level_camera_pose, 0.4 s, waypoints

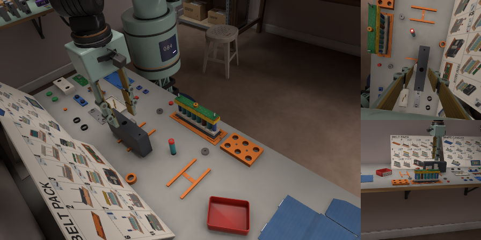R -225 472 516, 0 100 0, -70 0 -72, 54. Base. Camera 606, -7 71 70, 100 9 0
R444618379500600500430500428054 B500500500

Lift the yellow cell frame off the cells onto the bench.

R480611388500600500430500428046
